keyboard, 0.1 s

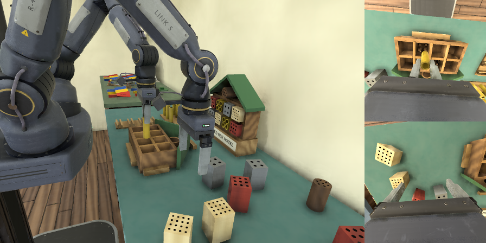R 36 265 456, 0 100 0, -37 0 93, 110. L -122 264 716, 0 100 0, -37 0 93, 23. Base. Camera 1201, 2 35 94, 100 -4 0

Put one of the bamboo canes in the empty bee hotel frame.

L> f1 x10
